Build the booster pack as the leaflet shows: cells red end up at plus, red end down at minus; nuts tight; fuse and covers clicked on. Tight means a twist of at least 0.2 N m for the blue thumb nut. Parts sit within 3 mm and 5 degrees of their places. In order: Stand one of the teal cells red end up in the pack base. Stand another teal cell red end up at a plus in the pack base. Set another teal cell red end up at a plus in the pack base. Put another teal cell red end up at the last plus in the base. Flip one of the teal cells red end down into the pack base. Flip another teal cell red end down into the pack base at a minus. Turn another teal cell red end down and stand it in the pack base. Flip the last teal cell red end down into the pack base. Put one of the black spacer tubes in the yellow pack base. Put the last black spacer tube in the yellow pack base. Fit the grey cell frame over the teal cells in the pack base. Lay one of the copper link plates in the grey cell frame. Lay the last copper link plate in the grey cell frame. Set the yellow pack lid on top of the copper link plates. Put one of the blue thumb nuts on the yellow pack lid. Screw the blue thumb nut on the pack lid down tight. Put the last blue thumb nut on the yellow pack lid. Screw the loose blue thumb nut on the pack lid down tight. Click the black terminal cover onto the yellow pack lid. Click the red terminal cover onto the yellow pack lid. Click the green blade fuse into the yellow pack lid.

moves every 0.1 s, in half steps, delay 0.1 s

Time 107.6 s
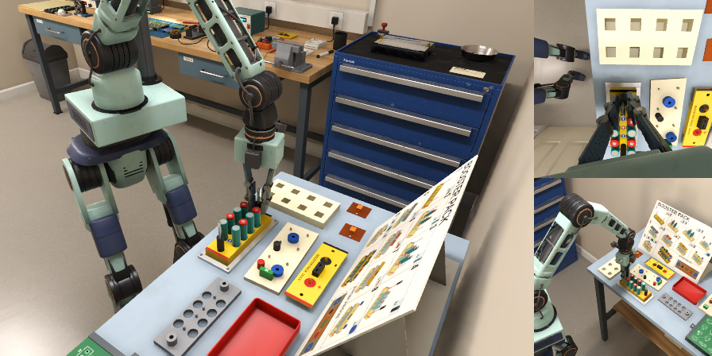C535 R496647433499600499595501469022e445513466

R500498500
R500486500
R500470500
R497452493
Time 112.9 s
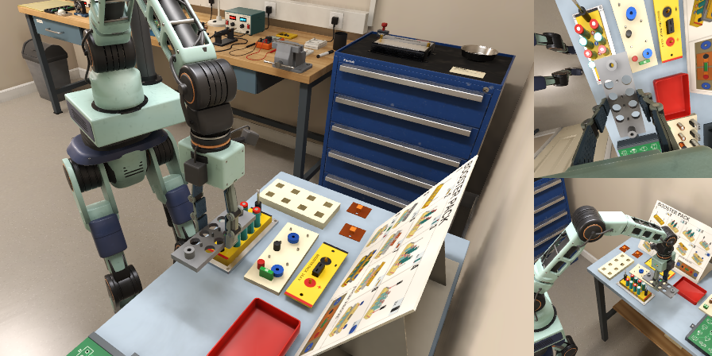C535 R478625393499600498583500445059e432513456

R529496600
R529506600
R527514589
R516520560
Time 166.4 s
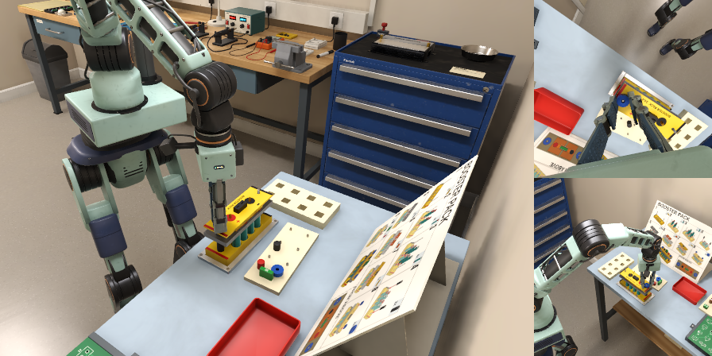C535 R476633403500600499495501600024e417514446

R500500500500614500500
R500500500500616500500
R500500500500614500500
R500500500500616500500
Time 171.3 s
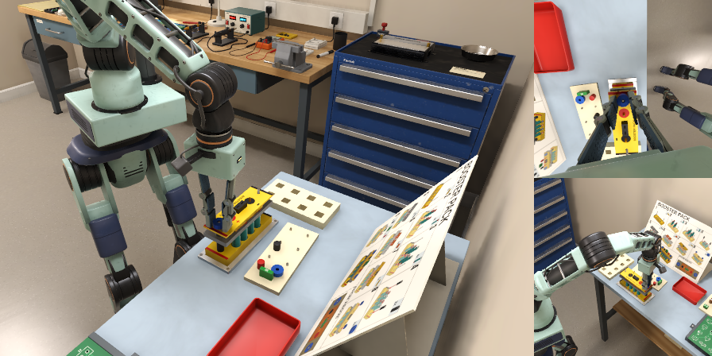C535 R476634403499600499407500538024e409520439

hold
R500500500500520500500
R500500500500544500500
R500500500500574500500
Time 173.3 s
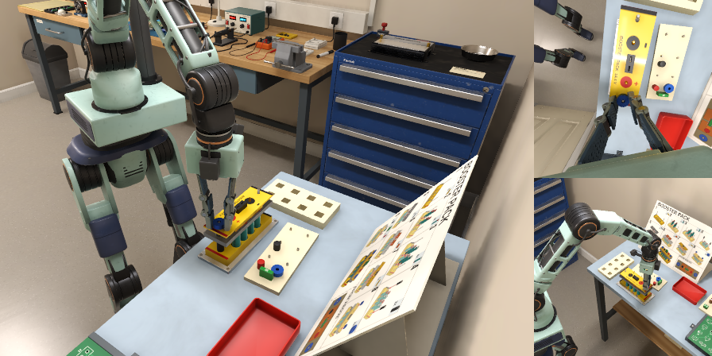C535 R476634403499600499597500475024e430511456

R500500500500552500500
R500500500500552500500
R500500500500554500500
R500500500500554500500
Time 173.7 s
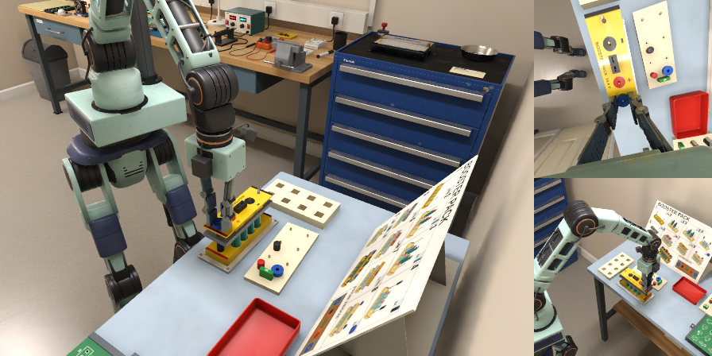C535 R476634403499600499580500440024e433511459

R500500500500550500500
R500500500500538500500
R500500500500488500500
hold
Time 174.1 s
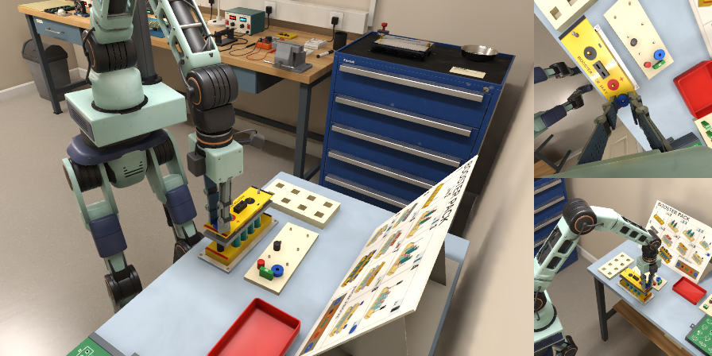C535 R476634403499600499560500420024e434511460

hold
hold
hold
R500500500500512500500
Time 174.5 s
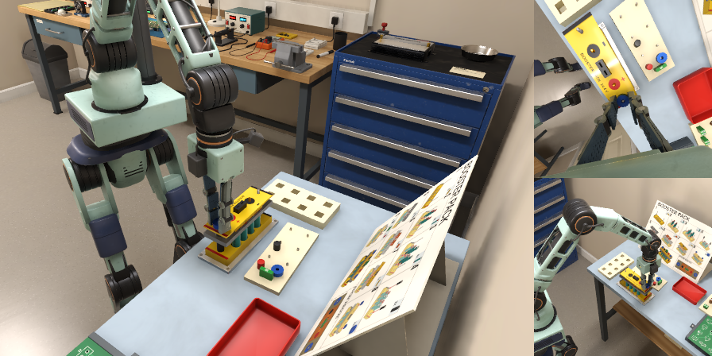C535 R476634403499600499567500426024e434511459

R500500500500526500500
R500500500500534500500
R500500500500538500500
R500500500500538500500
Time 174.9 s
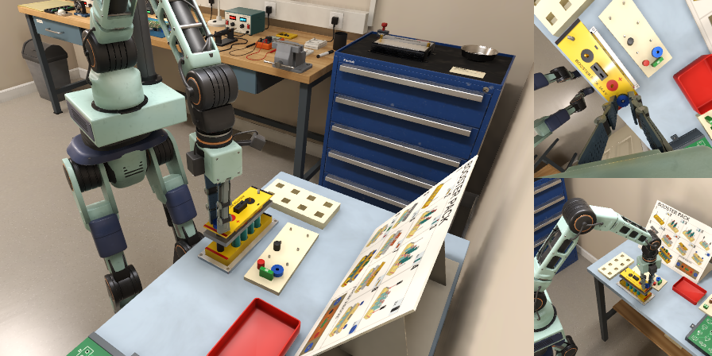C535 R476634403499600499550500413024e435511461

R500500500500532500500
R500500500500520500500
hold
hold
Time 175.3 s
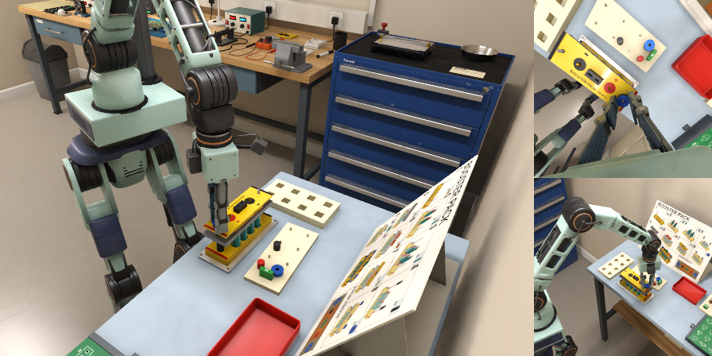C535 R476634403499600499537500407024e436511461

R500500500500502500510
R500500500500502500508
hold
hold
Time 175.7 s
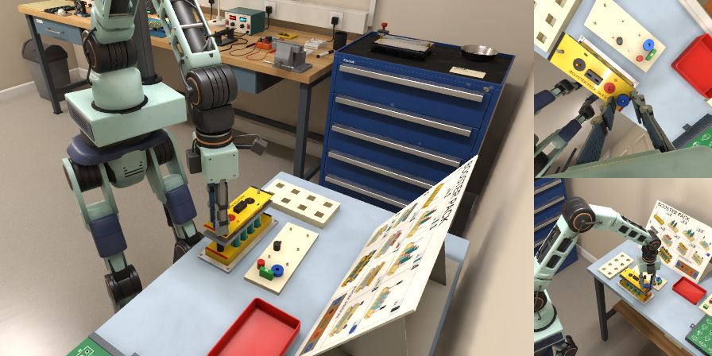C535 R476634403499600499536499407032e436511461

R500496500
R500484500
R502472498500496500503
R509468496500474500500
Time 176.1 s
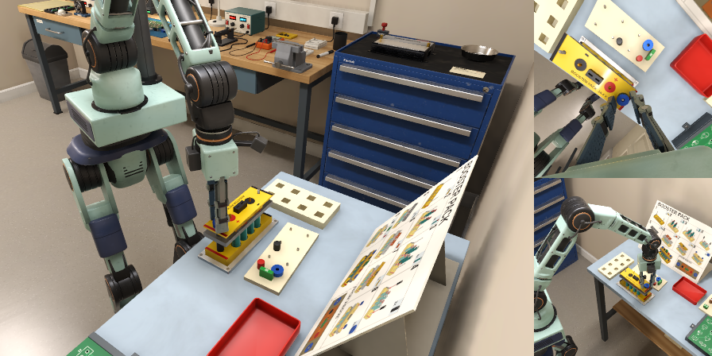C535 R476630403500600499537499407034e435509462

R518472493500446500500
R527484489500418502500
R535494487502398502500
R538504485502392500500
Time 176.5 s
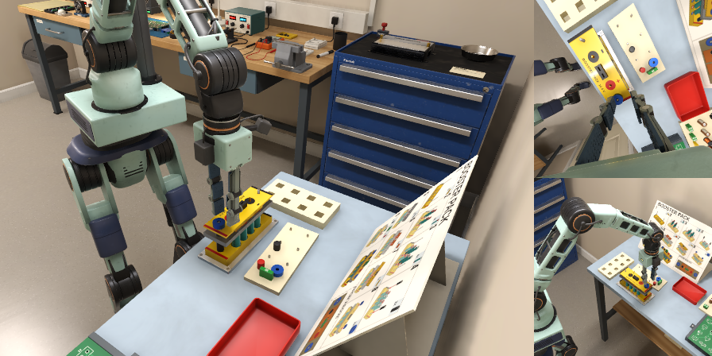C535 R482626401499600499581501441035e435511459

R538508483500386498500
R536514485500388498500e496528460
R538516485500388500500e496532458
R536520483500388500500
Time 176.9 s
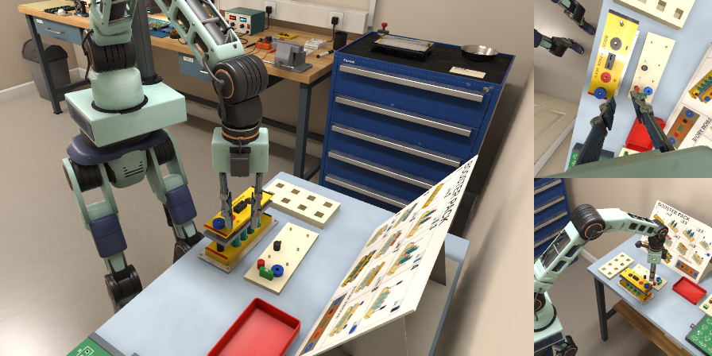C535 R490629397499600499597501522035e434517451

R538522485500386500500
R538526485500386500500
R538528485500388498500
R538532485500388498500
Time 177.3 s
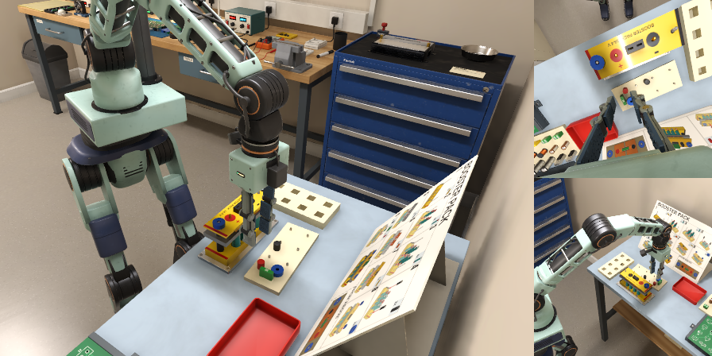C535 R498634394499600500547501588035e436527443

R536536485498390498500
R535544487498396500500
R531546488500408500500
R522542492500438500500
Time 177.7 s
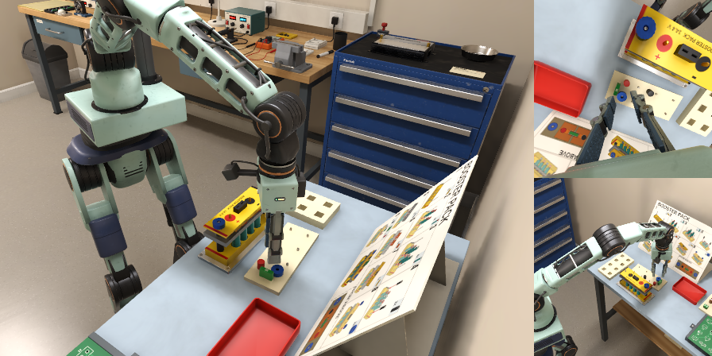C535 R506645390499600500467500594035e439539436

R509532496498468498500
R502516498498488498500
hold
R500500500500500500500
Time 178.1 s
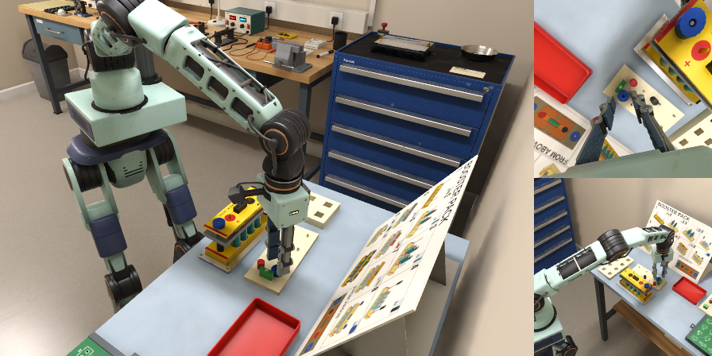C535 R507648390500600499459501591035e440542434

hold
R500502500
R500512500
R500522502500498500500
R500528502
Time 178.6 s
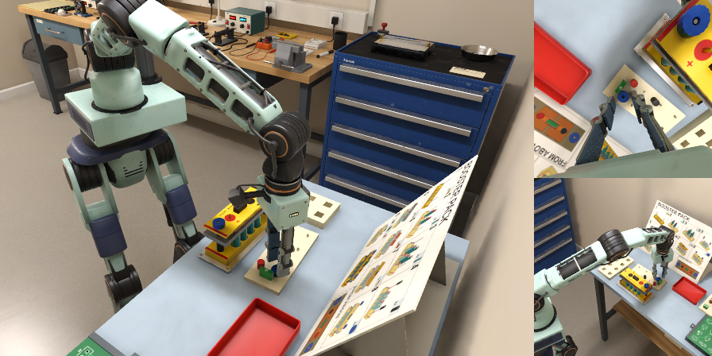C535 R507651390499600499458501591035e440543434

R500526500
R500516500
hold
hold
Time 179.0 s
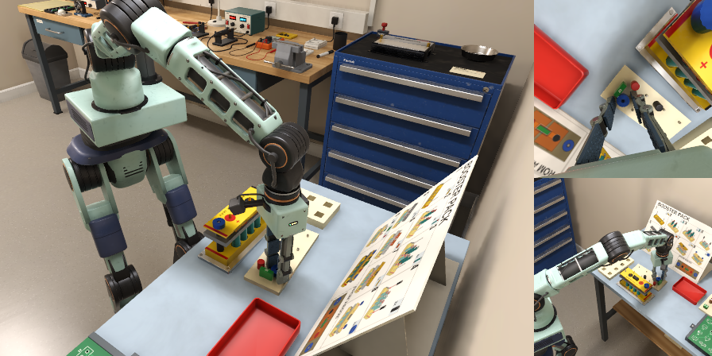C535 R507654390499600499458501591035e441545434

R502498500500500500481
hold
R500500500
hold
hold
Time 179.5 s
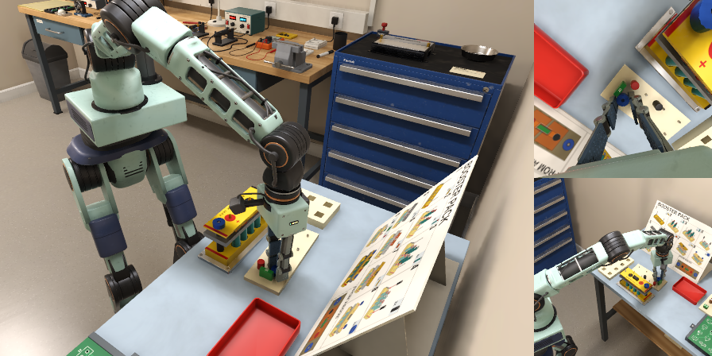C535 R507654390499600499458501591025e441545434

hold
hold
hold
R500486502
R499468506500494500500
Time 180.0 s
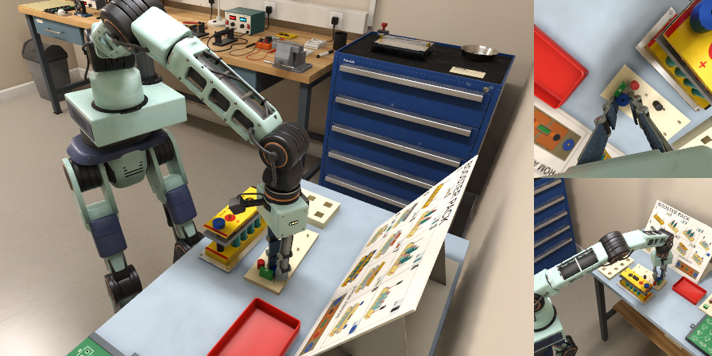C535 R507653390499600499458501591024e440544434

R494450521500474500500e478466506
R490440539500450500500e467452510
R484436560500420502500e458442514
R478440577500400502500
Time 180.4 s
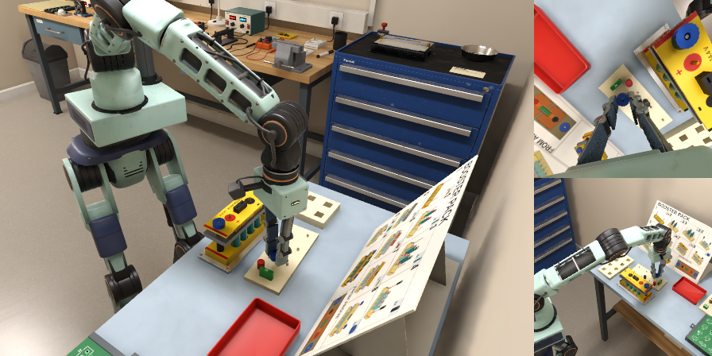C535 R505642396500600498434501576024e434534436

R476448585502392502500
R476452589502388502500
R476460589502386502500
R476468587504388501500
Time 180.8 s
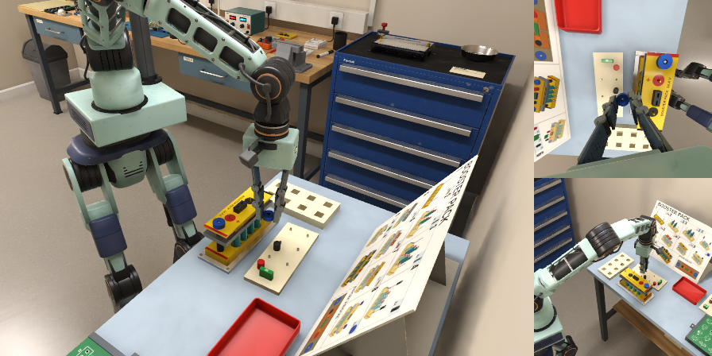C535 R501631415500600497400500504024e424522441

R480480578504398501500e464486499
R482490566502412502500e472494496
R489502545502440502500
R492512527502464500500
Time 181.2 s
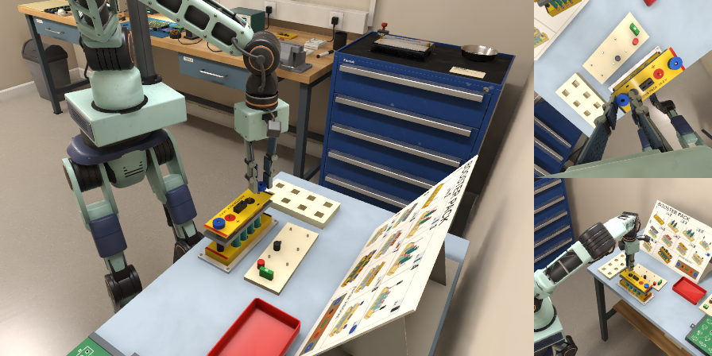C535 R497627431500600498422499437024e418519441

R496512511502484500500
R499504504
hold
hold
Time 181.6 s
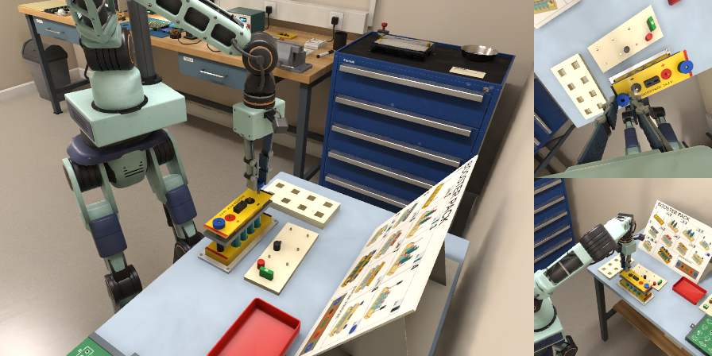C535 R496629433500600499430499429024e417520440

hold
R500504500
R502508500502500498500
R502510500
R500510500
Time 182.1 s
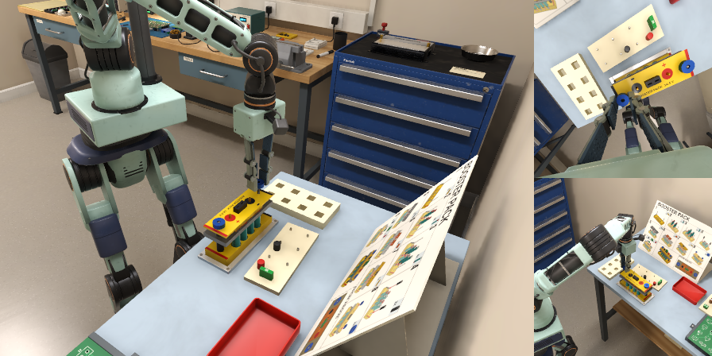C535 R496630433500600500430500429024e417521440

R500512500
R500512500
R500512500
R500510500
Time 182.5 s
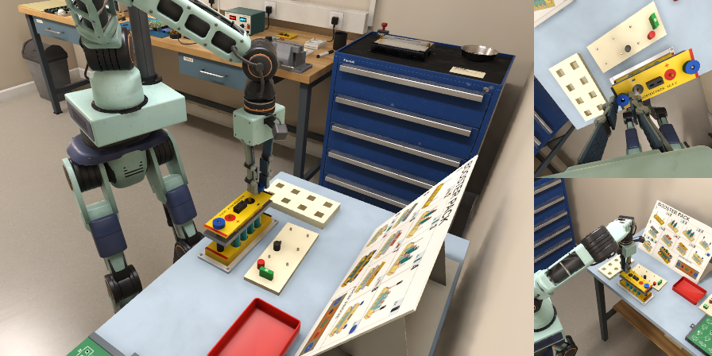C535 R496632433500600500430500429024e418522439

R500500500500500500500
hold
hold
hold
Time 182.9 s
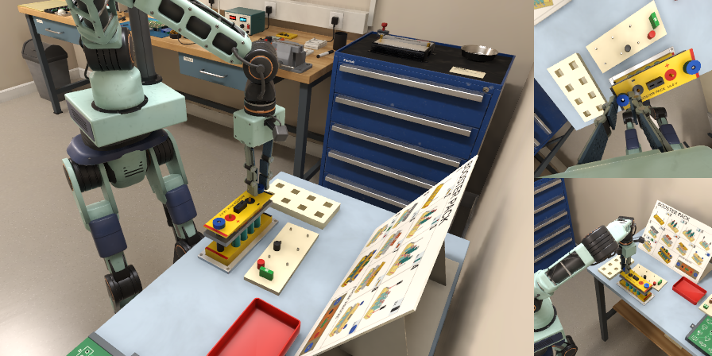C535 R496633433500600500430500429024e418522439

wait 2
R500500500500504500500
R500500500500520500500
R500500500500540500500
R500500500500570500500
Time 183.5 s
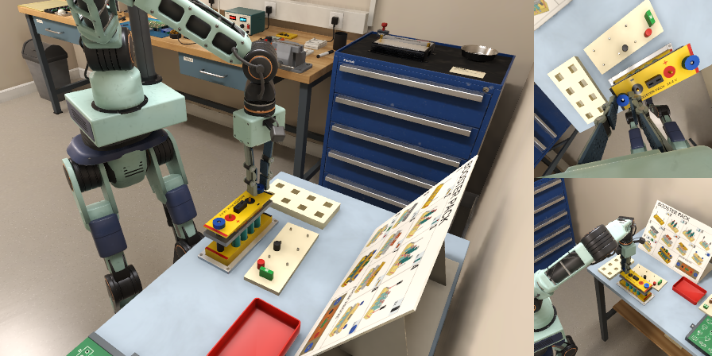C535 R496633433500600500419500441024e419521441

R500500500500596500500
R500500500500608500500
R498500500500614500500
R498500500500614500500
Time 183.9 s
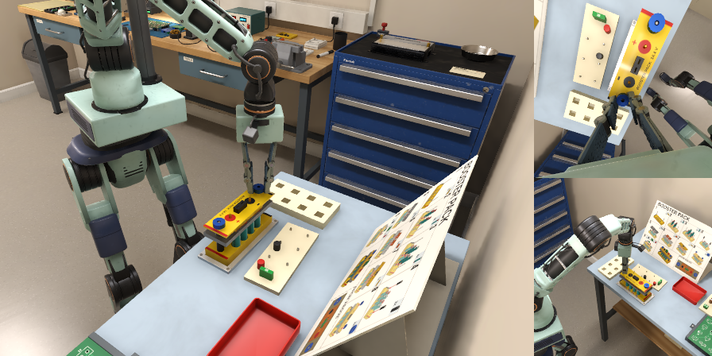C535 R496633433500600500401500515024e423515448

R498500500500614502500e518482530
R498500500500616502500
R498500500500616502500
R498500500500616502500
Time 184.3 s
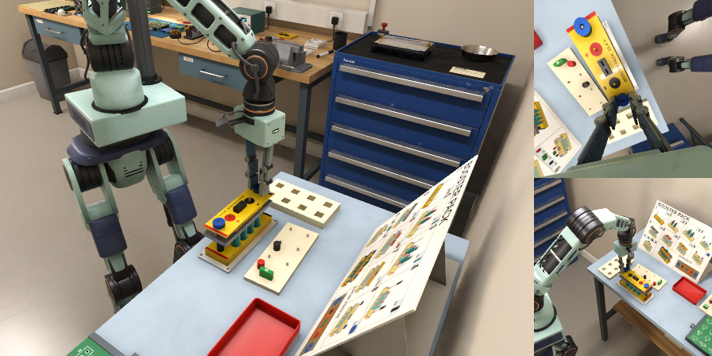C535 R496632433500600499447501585024e427511455

R498500500500616502500
R498500500500616500500
R498500500500612500500
R498500500500614502500
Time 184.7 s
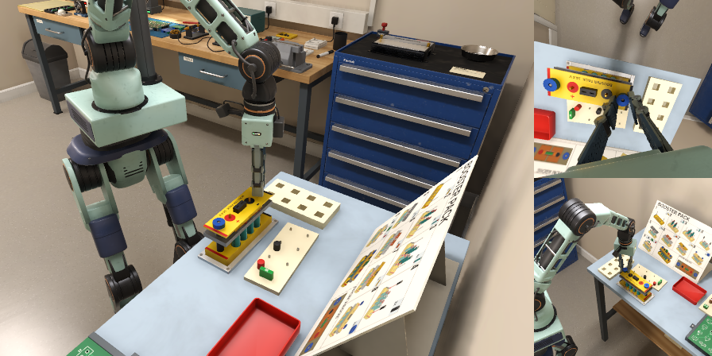C535 R496632433500600499530501595024e432508462

R498500502500616502500e518494522
R498500502500616500500
R498500502500616500500
R500500502500616500500
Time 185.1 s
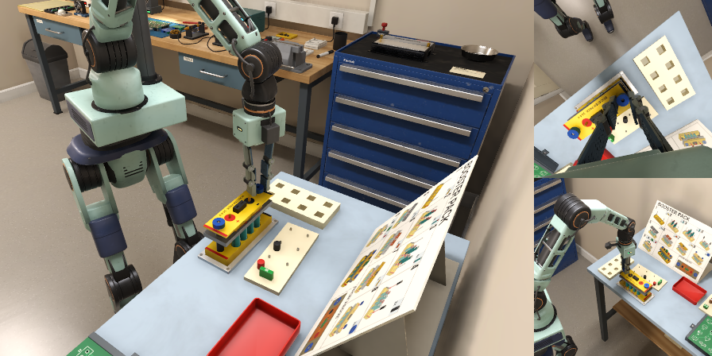C535 R496632433500600499592501538024e436507467

R500500502500614500500
R500500502500614500500
R500500502500616500500
R500500502500616500500
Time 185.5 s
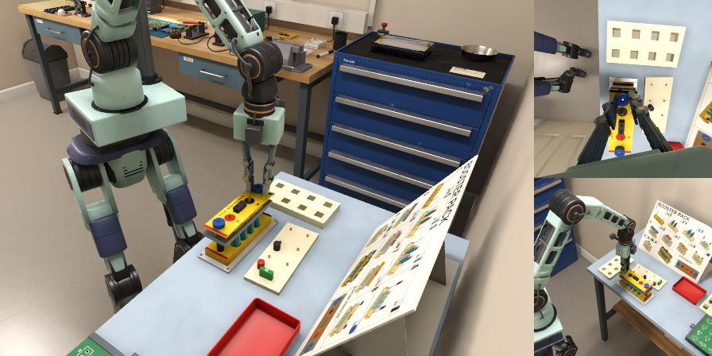C535 R496632433499600499589500454024e440507473

R500500502500612500500
R502500500500612500500
R502500500500608500500
R502500500500580500500
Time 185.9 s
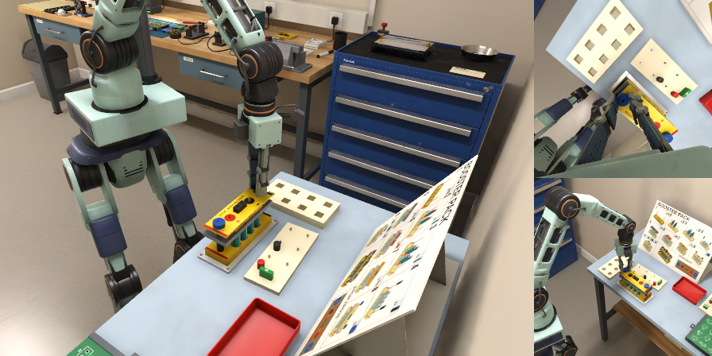C535 R496632433499600500526500404024e445507478

R500500500500552500510
R500500500500508500508
R500500500500468500500
R500500500500430500500e484500478
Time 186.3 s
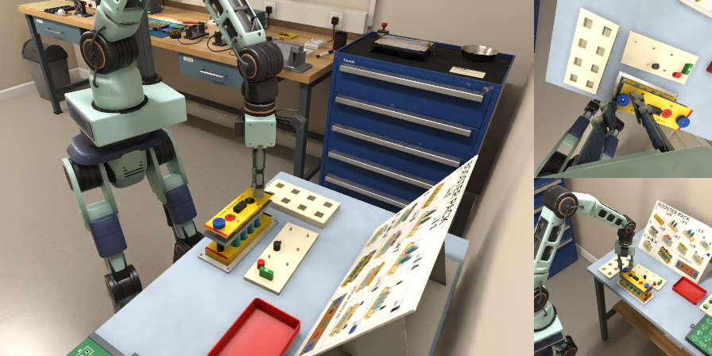C535 R496632433499600500515500401032e445507479

R500500500500402500500
R500500498500390500500
R500500500500386500500
R500500500500386500500
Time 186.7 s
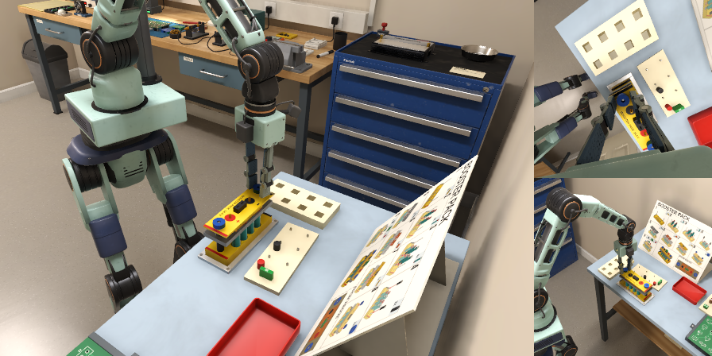C535 R496633433499600499582500442032e441507473

R500500500500388500500
R500500500500386500500
R498500500502384500500
R498500500502386500500
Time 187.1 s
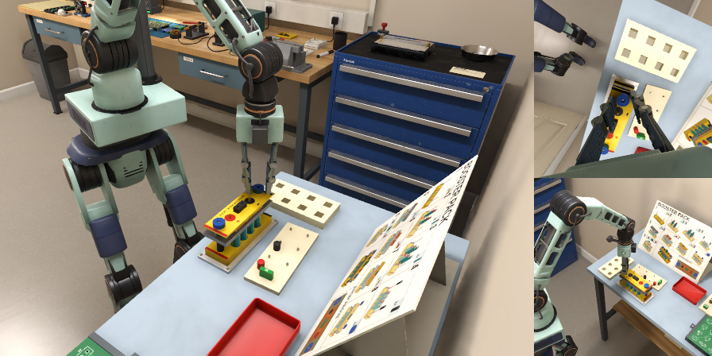C535 R496632433499600499594501534032e437507468

R500502500500386500500
R500502502500384500500e478506467
R500500500500388500500
R500500498500388500500
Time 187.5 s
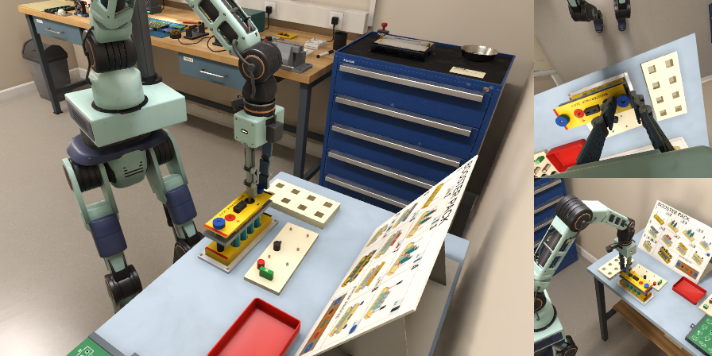C535 R496633433500600499545501590032e433508462

R500500500500386500500
R500500500500386500500
R500500500500384500500
R500500500500384500500
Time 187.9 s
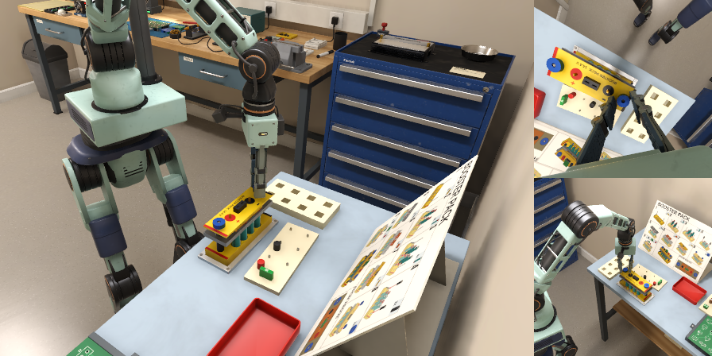C535 R496633433500600499460501592032e428510456

R500502502500386500500
R500500500500386500500
R500500500500386500500e477524461
R500500500500384500500
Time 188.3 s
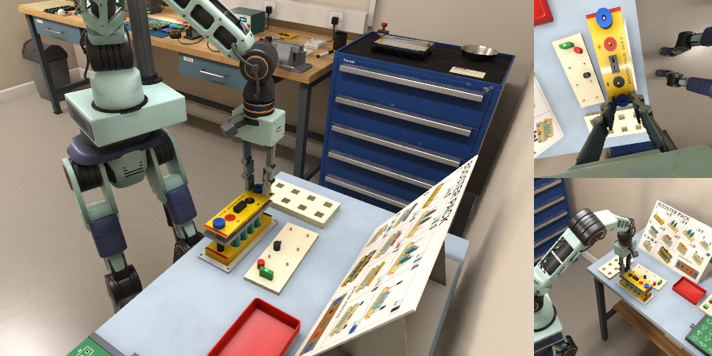C535 R496633433500600499404501529032e424514449

R500500500500386500500
R502500500500390500500
R500502500500396500500
R500502500500418500500
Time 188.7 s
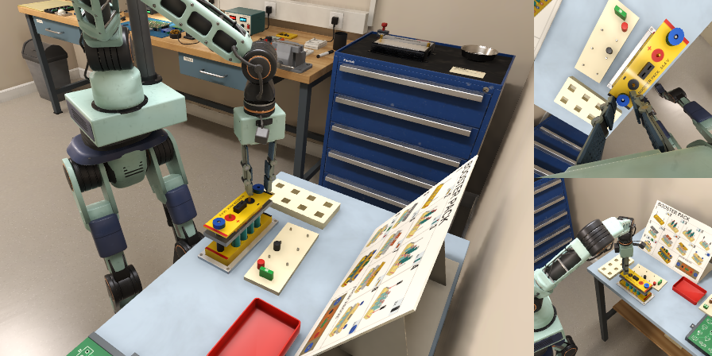C535 R496633433500600499414500449032e420520441

R500500500500446500485
R500500500500474500500
R500500500500492500500
hold
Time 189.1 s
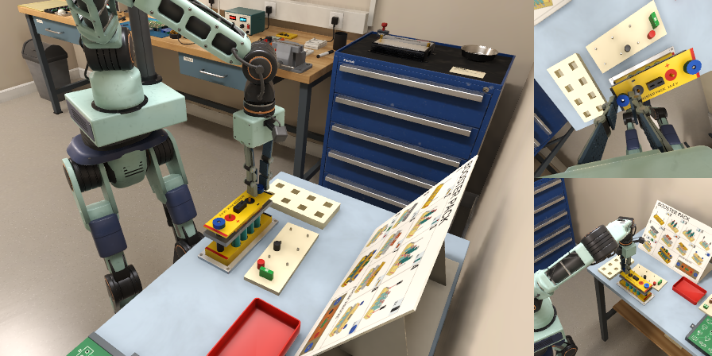C535 R496633433500600499430500429025e418522439

hold
hold
R500500500500500500490
hold
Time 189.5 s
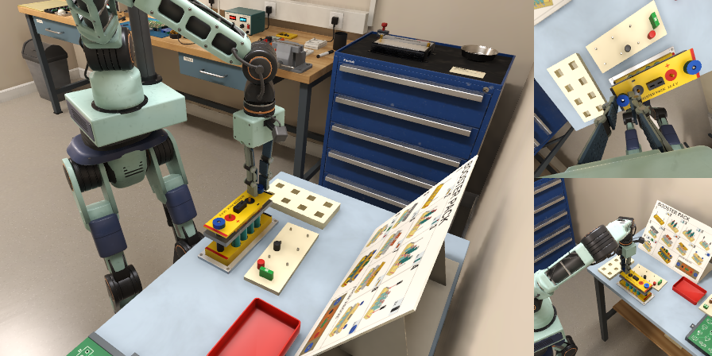C535 R496633433500600499430500429024e418522439

hold
hold
hold
R500500500500520500500
R500500500500544500500
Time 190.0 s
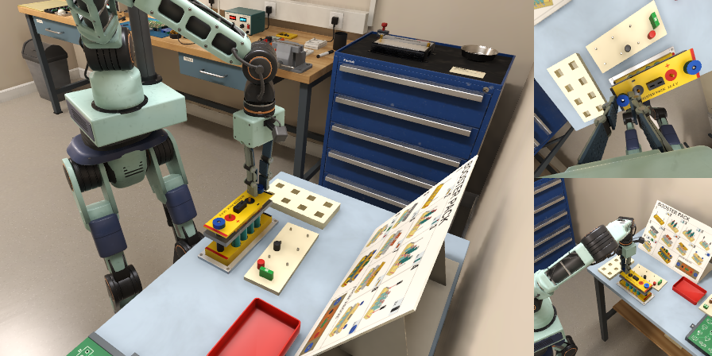C535 R496633433500600499426500433024e419521440

R500500500500572500500
R500500500500596500500e514480523
R500500500500610500500
R500500500500612500500
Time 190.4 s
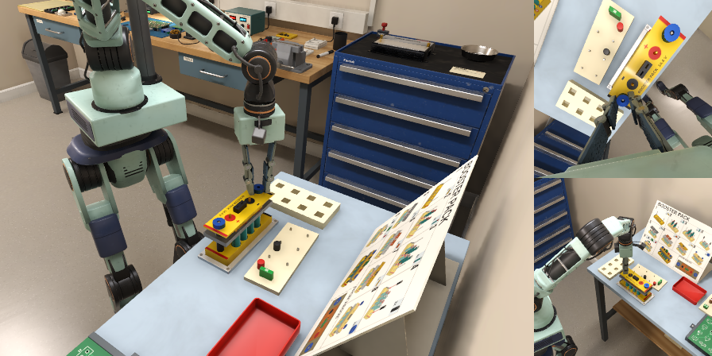C535 R496633433500600499400500492024e422517445

R500500500500616500500
R500500500500618500500
R500500500500614500500
R498500500500616500500
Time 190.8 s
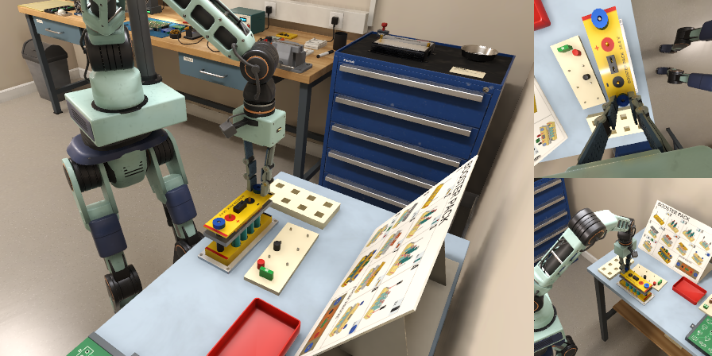C535 R496633433500600499430501571024e427512453

R498500500500616500500
R498500500500614502500e519490526
R498500500500618502500
R500500500500614500500
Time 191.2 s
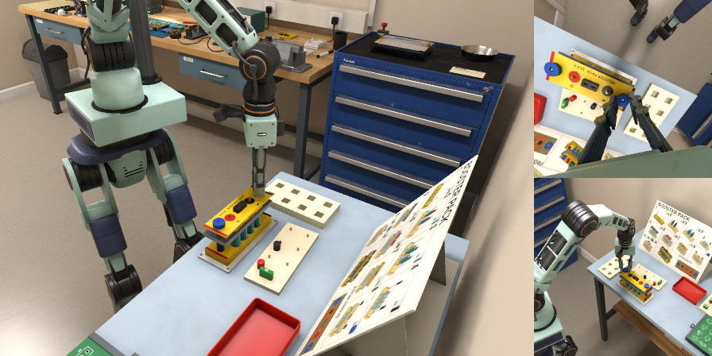C535 R496633433500600499509501600024e431509459

R500500500500616500500
R500500500500614500500
R500500500500616500500
R500500500500618500500
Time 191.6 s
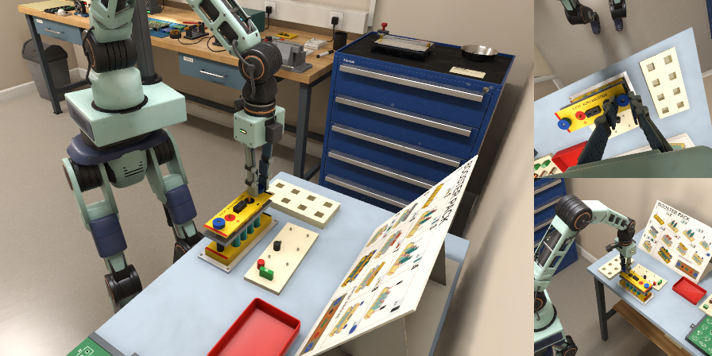C535 R496633433499600499582501557024e436508466

R500500500500614500500
R500500500500614500500
R500500500500614500500
R500500500500616500500e514500521
